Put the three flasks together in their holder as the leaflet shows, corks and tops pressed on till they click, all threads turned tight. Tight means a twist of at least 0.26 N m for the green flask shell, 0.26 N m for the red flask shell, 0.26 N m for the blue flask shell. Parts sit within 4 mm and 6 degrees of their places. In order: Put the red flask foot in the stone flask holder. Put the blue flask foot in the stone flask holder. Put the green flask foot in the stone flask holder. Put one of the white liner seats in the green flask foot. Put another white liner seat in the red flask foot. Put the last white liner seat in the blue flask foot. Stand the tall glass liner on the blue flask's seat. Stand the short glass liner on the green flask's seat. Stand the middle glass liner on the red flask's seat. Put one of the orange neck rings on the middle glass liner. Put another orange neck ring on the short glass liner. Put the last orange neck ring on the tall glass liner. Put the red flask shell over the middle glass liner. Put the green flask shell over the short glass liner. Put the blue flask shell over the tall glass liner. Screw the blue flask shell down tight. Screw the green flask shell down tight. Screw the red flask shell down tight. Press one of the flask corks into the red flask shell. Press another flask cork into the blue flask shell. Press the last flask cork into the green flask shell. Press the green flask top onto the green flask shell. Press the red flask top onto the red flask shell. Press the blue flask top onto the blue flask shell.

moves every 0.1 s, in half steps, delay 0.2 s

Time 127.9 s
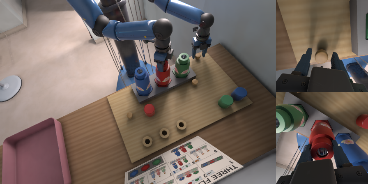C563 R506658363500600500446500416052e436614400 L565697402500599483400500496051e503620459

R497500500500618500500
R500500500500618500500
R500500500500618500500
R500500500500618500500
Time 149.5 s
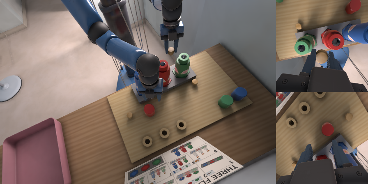C563 R487655316500600492401500510052e438608380 L514642370501598480400500500031e506620455

R409574486480462499500 L475508477
R415580493477464497500 L489504491
R427582498477468494500
R443580500479472494500
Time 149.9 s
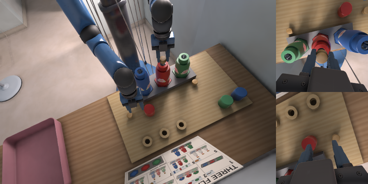C563 R466671311505598479402500479052e423615389 L506644362500599483400500501031e506620445

R462568500482478493500
R480550499485486496500
R493528499490492497500
R499510502
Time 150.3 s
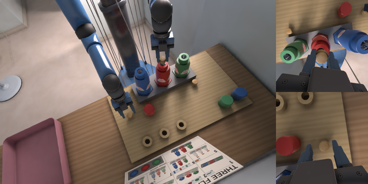C563 R455687311514593467408500461052e413619401 L506644362500598483400500501031e506620445

hold
hold
R500500500
R501504498 L500504503
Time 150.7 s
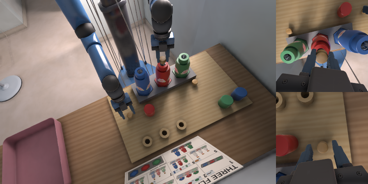C563 R455690311516592464409500458052e412619403 L506644362500599483400500501031e506620445

R501512498 L502512504
R503520500 L502520504
R503524500 L500526503
R500522500 L499524502
